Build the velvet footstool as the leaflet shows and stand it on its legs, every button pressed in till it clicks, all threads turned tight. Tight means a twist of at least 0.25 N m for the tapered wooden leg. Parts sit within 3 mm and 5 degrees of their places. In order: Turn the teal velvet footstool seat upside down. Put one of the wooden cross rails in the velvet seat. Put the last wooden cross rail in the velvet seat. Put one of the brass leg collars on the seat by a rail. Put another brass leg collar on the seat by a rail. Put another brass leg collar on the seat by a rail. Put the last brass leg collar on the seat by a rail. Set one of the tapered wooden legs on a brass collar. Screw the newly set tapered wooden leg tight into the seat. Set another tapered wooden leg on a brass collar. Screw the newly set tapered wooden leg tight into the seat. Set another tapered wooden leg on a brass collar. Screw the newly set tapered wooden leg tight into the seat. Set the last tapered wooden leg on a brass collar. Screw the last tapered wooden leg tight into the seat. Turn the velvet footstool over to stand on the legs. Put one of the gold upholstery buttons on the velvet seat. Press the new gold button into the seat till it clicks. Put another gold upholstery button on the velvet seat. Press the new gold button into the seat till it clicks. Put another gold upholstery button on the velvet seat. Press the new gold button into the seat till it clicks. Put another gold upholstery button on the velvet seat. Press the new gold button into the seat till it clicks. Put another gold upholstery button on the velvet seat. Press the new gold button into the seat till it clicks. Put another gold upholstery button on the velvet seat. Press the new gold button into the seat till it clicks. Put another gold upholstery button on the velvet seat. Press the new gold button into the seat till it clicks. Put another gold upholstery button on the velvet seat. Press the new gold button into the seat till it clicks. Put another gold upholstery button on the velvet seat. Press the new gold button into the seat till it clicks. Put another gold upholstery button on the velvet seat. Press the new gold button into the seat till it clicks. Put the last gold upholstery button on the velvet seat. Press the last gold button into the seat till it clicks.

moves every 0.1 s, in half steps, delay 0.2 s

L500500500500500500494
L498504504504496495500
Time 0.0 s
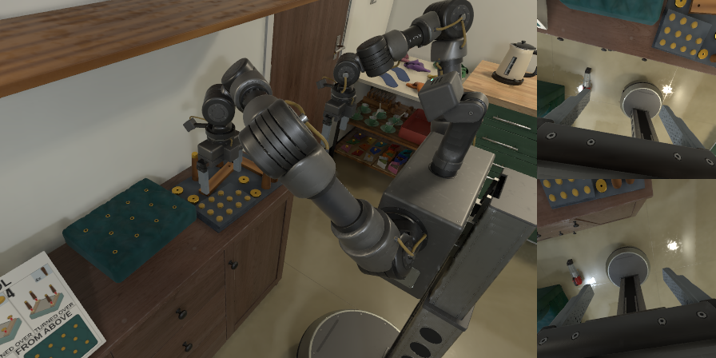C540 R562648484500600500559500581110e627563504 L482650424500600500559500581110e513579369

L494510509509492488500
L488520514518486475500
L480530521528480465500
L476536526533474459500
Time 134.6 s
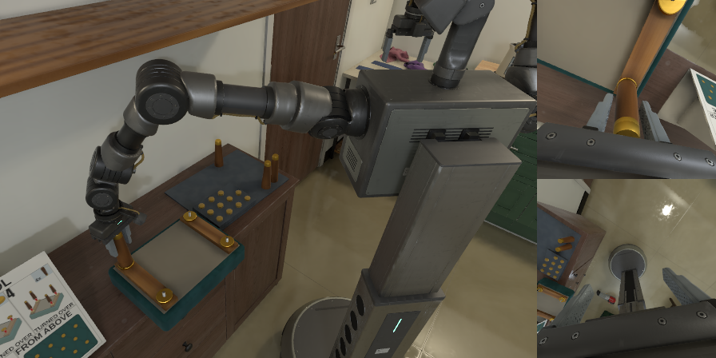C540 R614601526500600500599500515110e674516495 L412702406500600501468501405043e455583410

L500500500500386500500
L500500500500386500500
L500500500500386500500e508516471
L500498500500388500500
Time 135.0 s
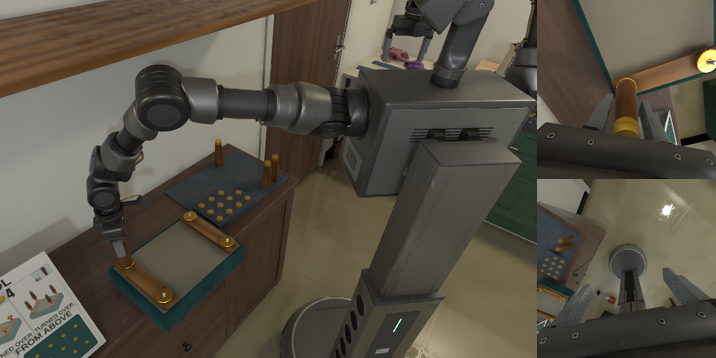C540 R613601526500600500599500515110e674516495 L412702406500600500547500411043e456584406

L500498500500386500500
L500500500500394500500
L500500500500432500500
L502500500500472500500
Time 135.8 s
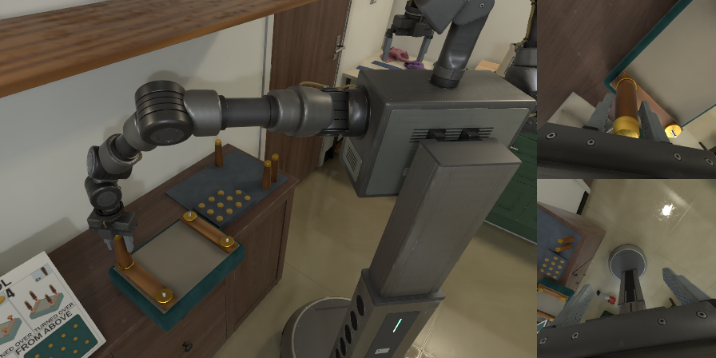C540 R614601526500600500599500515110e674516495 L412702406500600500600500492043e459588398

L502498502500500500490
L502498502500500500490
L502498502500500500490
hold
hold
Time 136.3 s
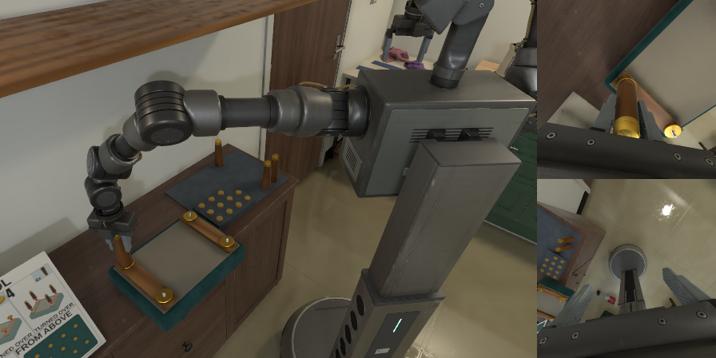C540 R613601526500600500599500515110e674516495 L412702406500600500600500493032e459588398

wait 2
L502498500500546500500
L502498500500592500500
L502498500500614500500
L502498502500614500500
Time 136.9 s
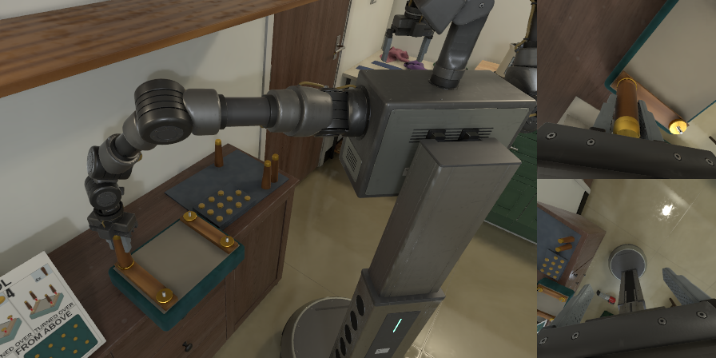C540 R613601526500600500599500515110e674516495 L412702406500600500596500473032e458587399

L502498502498618500500
L502498502498618500500
L502498500500616500500
L502498500500614498500e495494521
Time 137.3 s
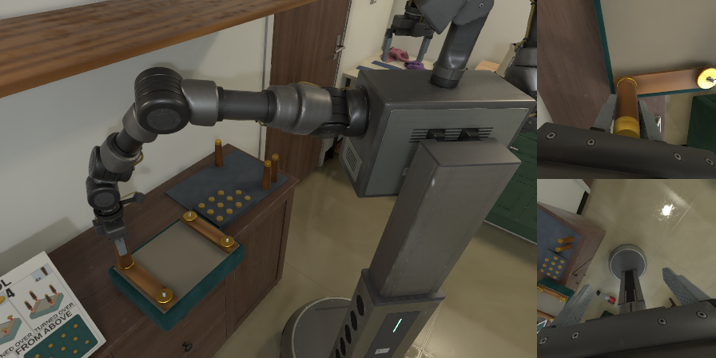C540 R613601526500600500599500515110e674516495 L412702406499600500546500411032e457584404

L502498500498616498500
L502498500498616500500
L502498500500616500500
L502498500500610500500
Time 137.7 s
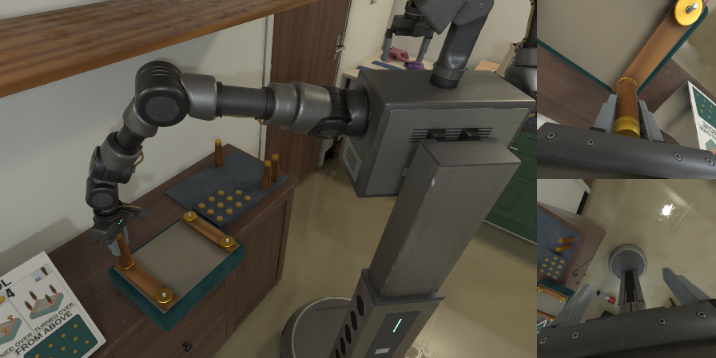C540 R613601526500600500599500515110e674516495 L412702406500600500468500405032e455583409

L502498500498574500500
L500500500500532500500
hold
L500500502500504500500
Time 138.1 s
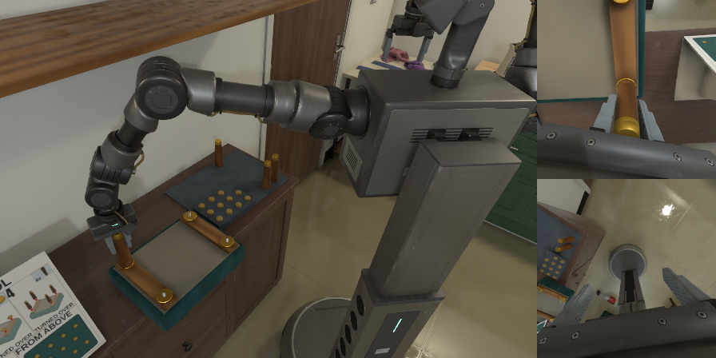C540 R614601526500600500599500515110e674516495 L412702406500600500420500440032e454582414

hold
hold
hold
L500500502500502502515
hold
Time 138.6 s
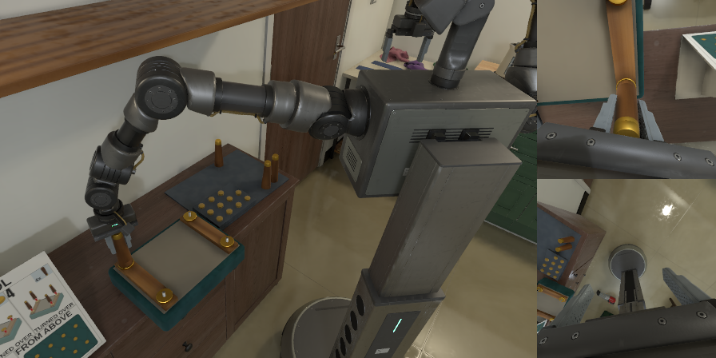C540 R614601526500600500599500515110e674516495 L412702406500600500419500441032e454582414

hold
L500500498500500500500
L500488498
L502470500
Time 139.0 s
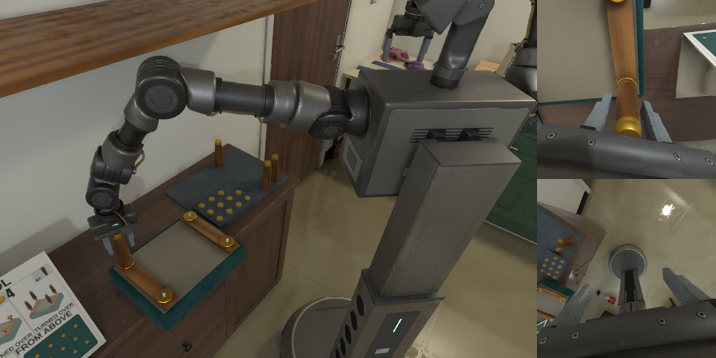C540 R614601526500600500599500515110e674516495 L412702406500600500419500442047e454582414

L502440500
L502410498
L502404502500488500500
L505418505500470500500
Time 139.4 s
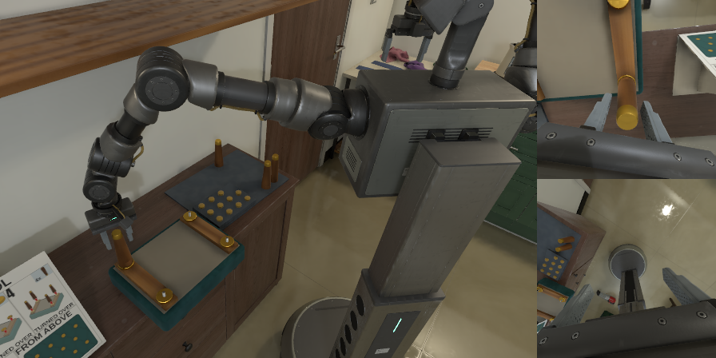C540 R613601526500600500599500515110e674516495 L412694406500600500419500442047e456577414

L510448511500448498500
L514476514502428498500
L519494521502412500500e514492470
L524500527500406500500e513496468
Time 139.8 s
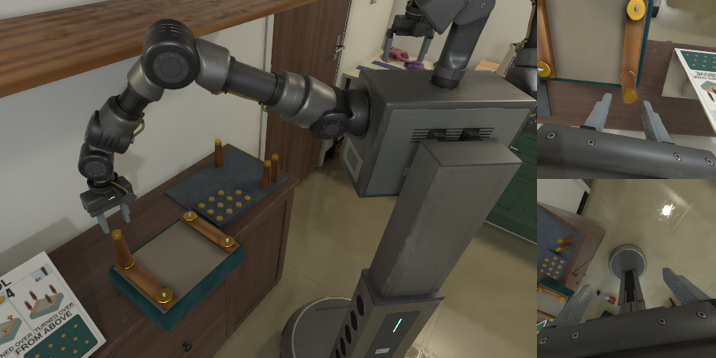C540 R614601526500600500599500515110e674516495 L414680408500600500436500423047e461564412

L531502534500406500500
L540504538500406500500
L548510549500406500500
L553516557500406498500
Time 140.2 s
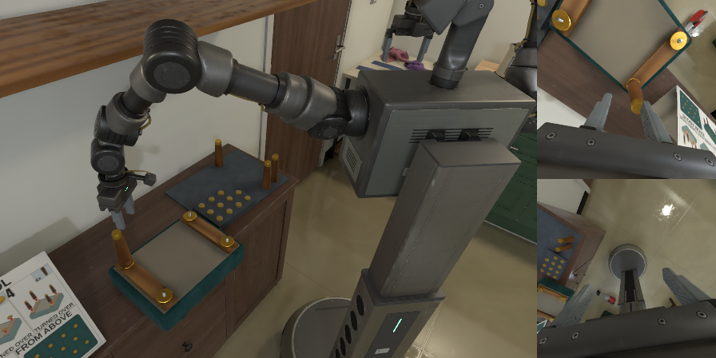C540 R613601526500600500599500515110e674516495 L419680413500600500497500400047e464563406

L557522566500406498500
L564524575500410498500
L569524585500414500500
L572522588500420500500
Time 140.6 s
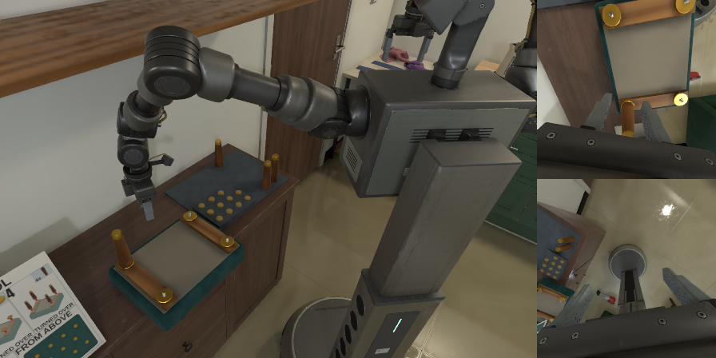C540 R614601526500600500599500515110e674516495 L430683425500600500559500419047e464564402

L571522593500428500500
L565520595500436500500
L561520598500442500500
L557520599500448498500
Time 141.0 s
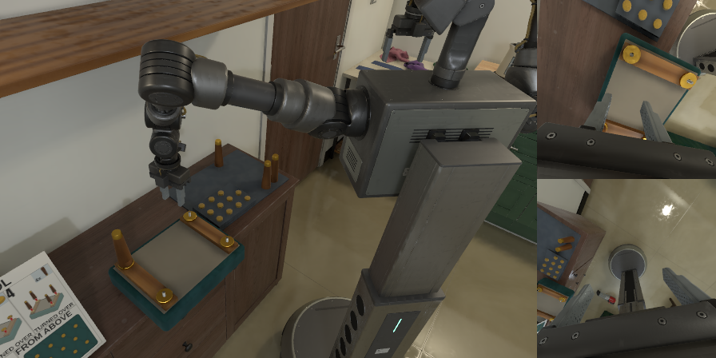C540 R614601526500600500599500515110e674516495 L444688444500600500592500461047e461571404

L554520603500454498500
L548518606500458500500
L543516609500462500500
L537516612500466500500
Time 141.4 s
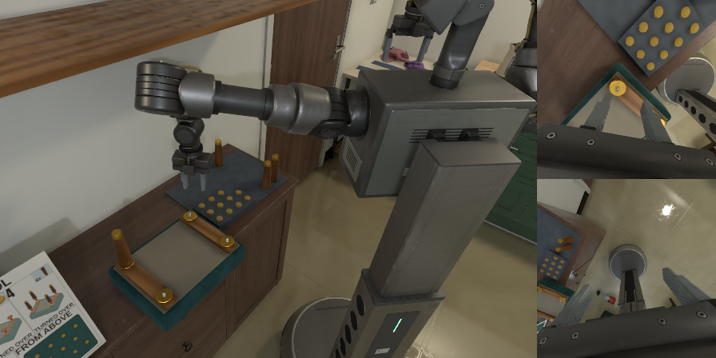C540 R613601526500600500599500515110e674516495 L456692464500600500600500495047e454583414

L531516613500470500500
L527516611500472500500
L520514604500476500500e504574594
L514512591500482500500e507536590
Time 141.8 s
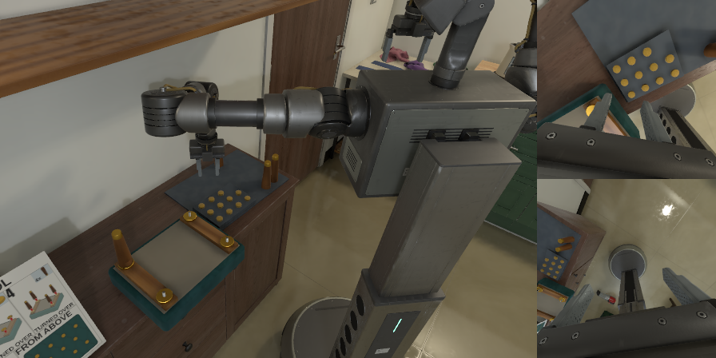C540 R614601526500600500599500515110e674516494 L463695487500600500598500519047e449605430

L506506582500486502500e508510580
L506508582500488502500e513510583
L504510596500488500500e518508592
L500512609500486500500e524496606
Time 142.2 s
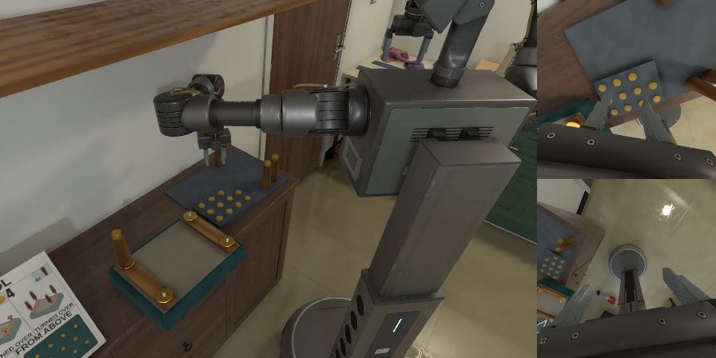C540 R614601526500600500599500515110e674515495 L465697506500600500595500531047e451615448

L496512618500486500500e531486613
L494510618502488502500e539484609
L493510616502490502500e548480614
L491512613500492502500e561478612
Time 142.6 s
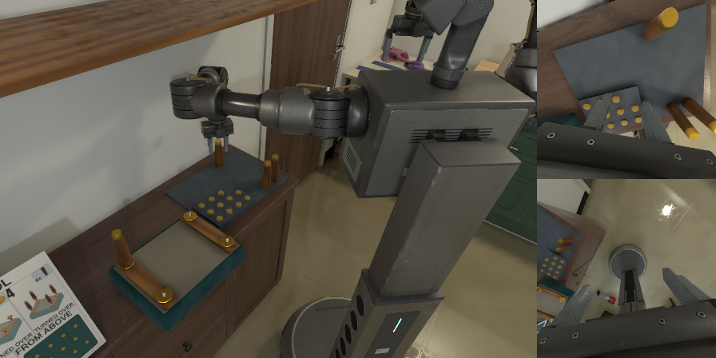C540 R613601526500600500599500515110e674516494 L465700528501600499592500540047e456615469

L488514609500494502500e572486615
L490518593e573502598
L493524564502498500500e557516570
L497520533502498500500
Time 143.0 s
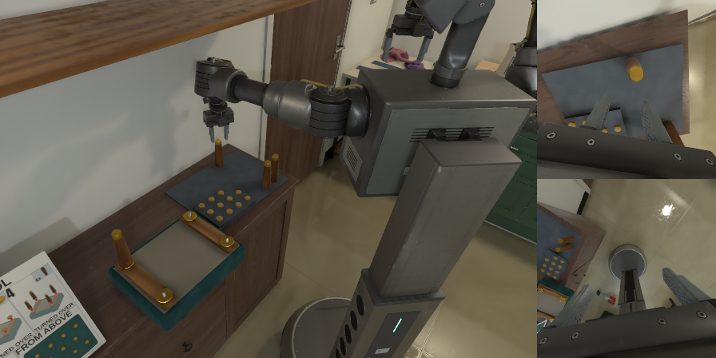C540 R614601526500600500599500515110e674515495 L463702551500600499589500545047e468611492

L498514510
hold
hold
hold
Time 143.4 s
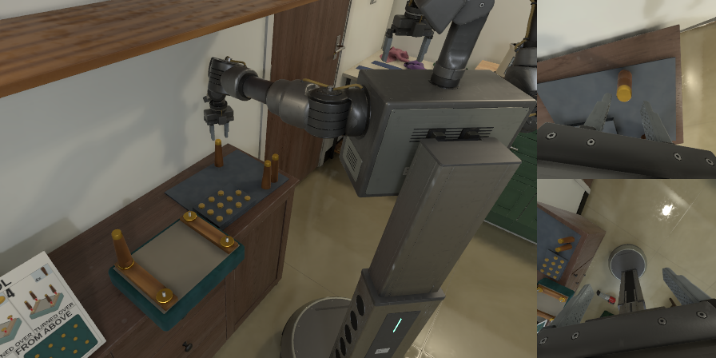C540 R614601526500600500599500515110e674516495 L462705557500600500589500546047e476614502

hold
hold
hold
L502500500
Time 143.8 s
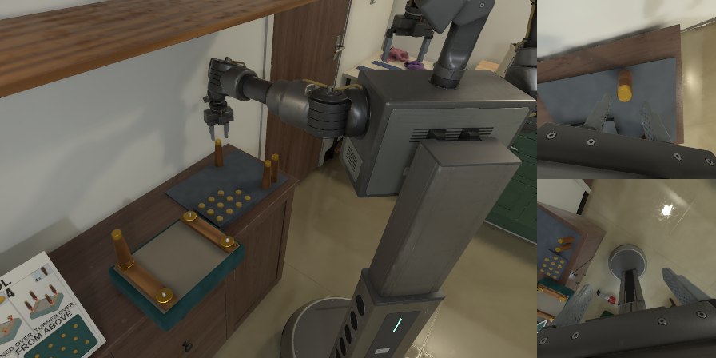C540 R614601526500600500599500515110e674516495 L462705557500600500589500546047e476614502

hold
hold
L500500500
hold
hold
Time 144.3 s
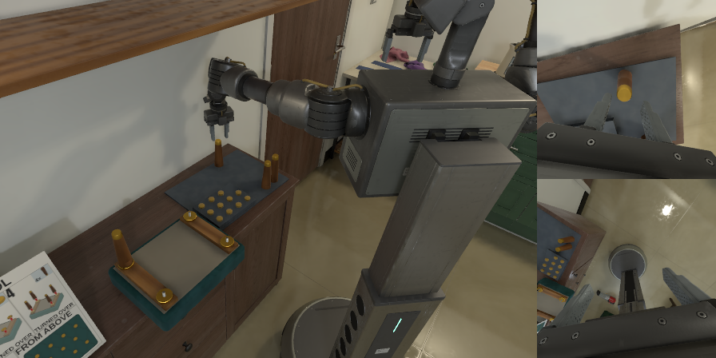C540 R614601526500600500599500515110e674516495 L462705557500600500589500546047e476614502

L494504501
L486508504
L488516504
L494524503
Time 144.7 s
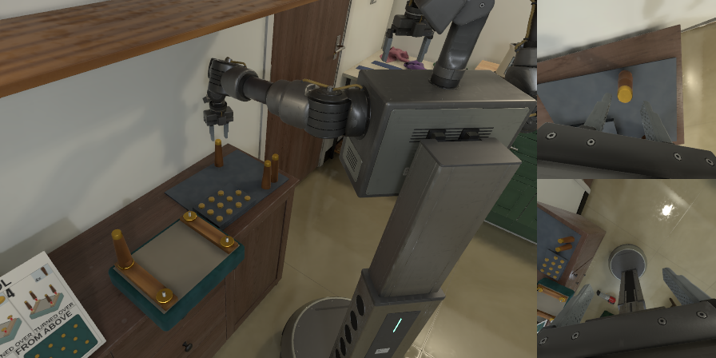C540 R614601526500600500599500515110e674516495 L461706557500600500589500546047e477614503

L500542502
L500556500
L500564500
L500564500
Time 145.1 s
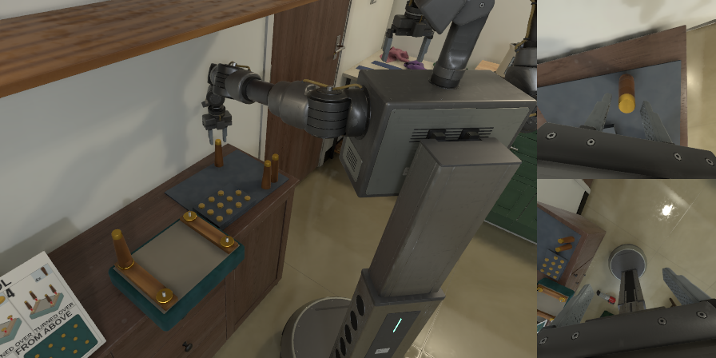C540 R614601526500600500599500515110e674516495 L460713558500600500589500546047e480618505

L500554500
L500538500
L500518502
hold
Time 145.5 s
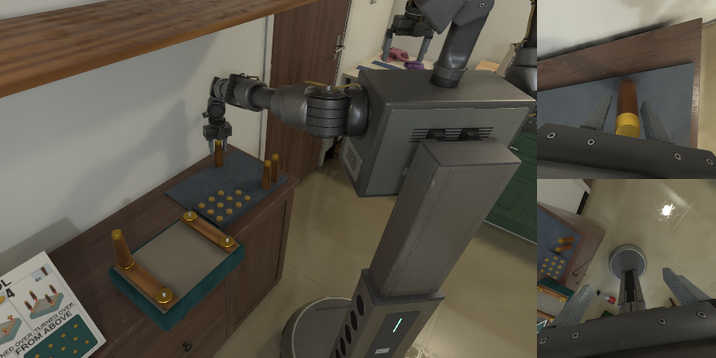C540 R614601526500600500599500515110e674516495 L460724558500600500589500546047e488628509

L500500500
hold
L500500500498500500460
L502500500498500500460
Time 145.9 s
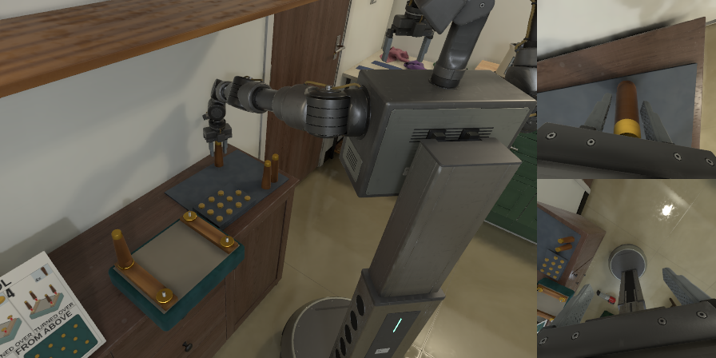C540 R614601526500600500599500515110e674516495 L460726558500600500589500546047e491630510

L502500500500500500460
L500498500500500500464
hold
hold
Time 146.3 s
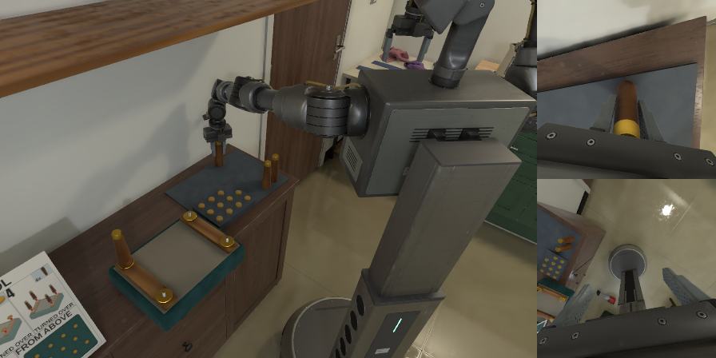C540 R614601526500600500599500515110e674516495 L460726558500600500589500546033e492631511

L500500500
hold
hold
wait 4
L500498498
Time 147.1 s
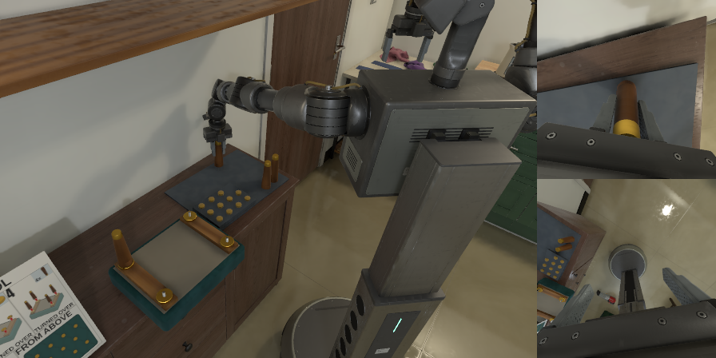C540 R614601526500600500599500515110e674516495 L460726558500600500589500546033e492631511

hold
hold
hold
L501484494500498500500e463474479
L500468484500496500500e433460460
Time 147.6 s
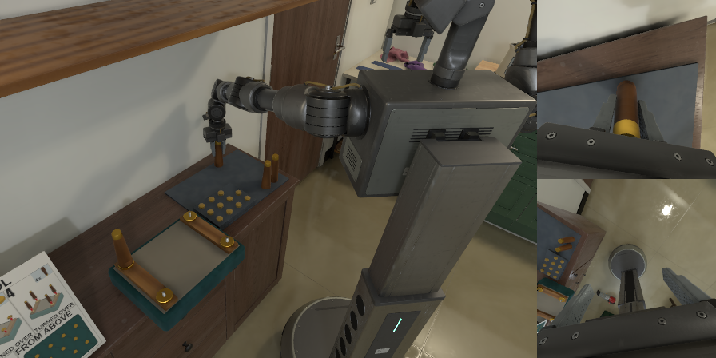C540 R614601526500600500599500515110e674516495 L460726558500600499589500546033e492631511

L496454458500492500500e402454426
L493452428500486500500
L490454404502482500500
L492464392502478498500
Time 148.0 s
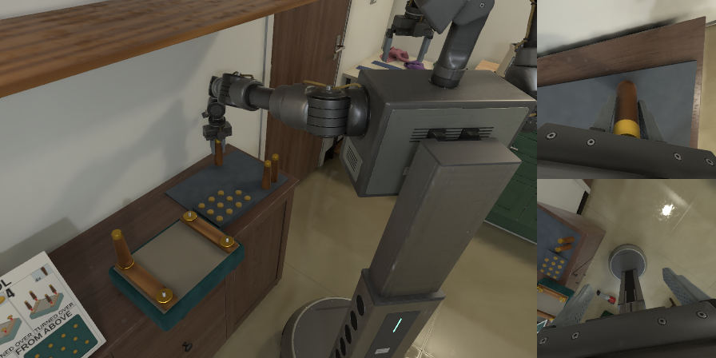C540 R614601527500600500599500515110e674516495 L460721554500600499588501548033e480625503

L493470386500476498500
L493472386498476498500
L493472386498478498500
L493472384500478498500
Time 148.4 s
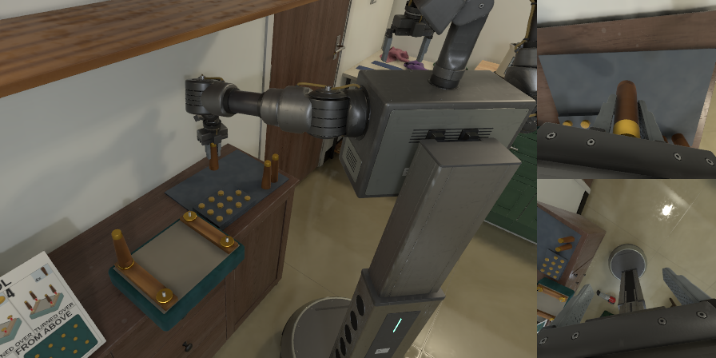C540 R613601526500600500599500515110e674516495 L458713534500600501580500560033e461619479

L493472384500476498500
L493472384500476498500
L493472384498478498500
L493472388498478500500
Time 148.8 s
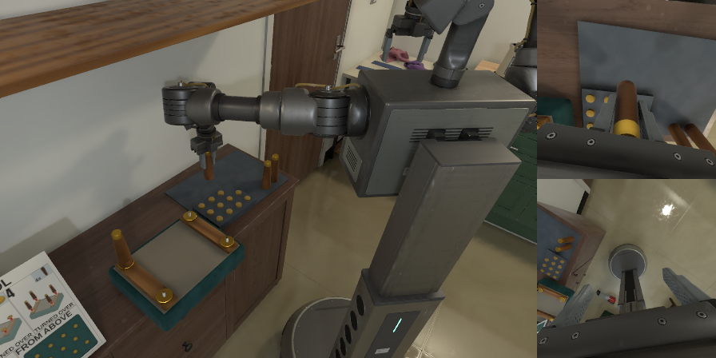C540 R614601526500600500599500515110e674516495 L456707511500600501569500572033e452614455

L493472388498478500500
L493472386500476500500
L493472386500476498500
L491474386500478498500
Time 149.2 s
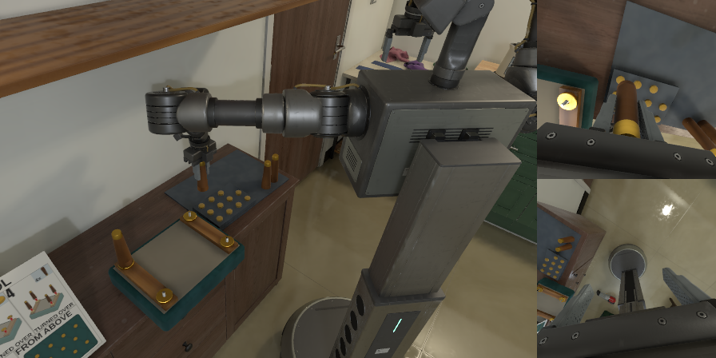C540 R613601526500600500599500515110e674516495 L455702488499600500557500582033e449607433

L491480386500478498500e525460397
L493486386500478500500e532466402
L493492386500476500500e538466401
L491496384498476500500
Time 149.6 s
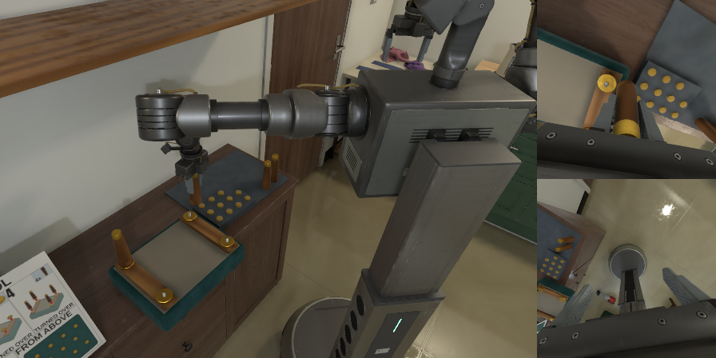C540 R613601526500600500599500515110e674516495 L453697464500600500543500590033e453598411

L491500384500476500500
L491500384500476500500
L493498384500476500500e555474419
L493498384500478500500e557480423
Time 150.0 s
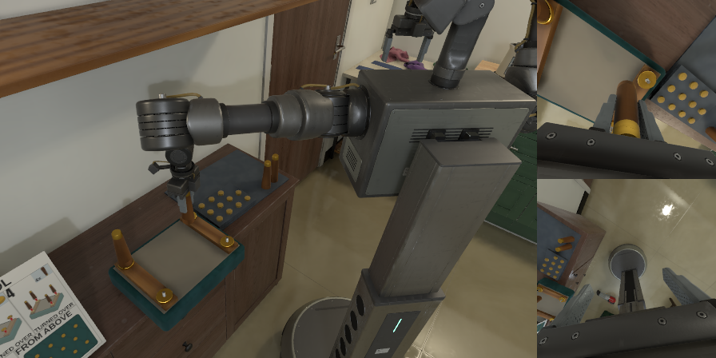C540 R614601526500600500599500515110e674516495 L451696441500600500527500596033e461591393

L493498386500478500500e556482431
L491498384498476500500e556480439
L491500384498476500500e554484445
L491500386500478500500e551490452
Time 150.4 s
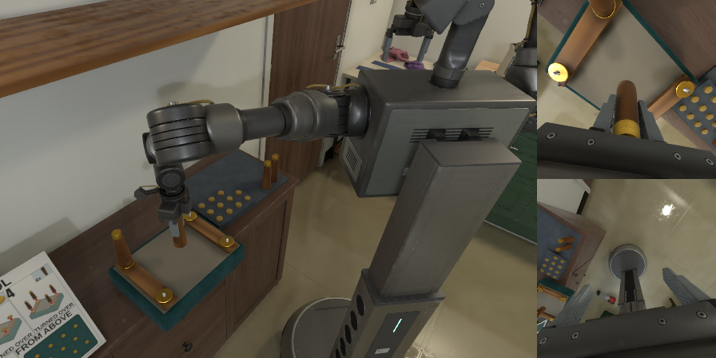C540 R614601526500600500599500515110e674515495 L449696417500600500511500599033e472586377

L491500386500478500500e548496456
L492500394500478500500
L493502416498482500500
L496502444498488500500
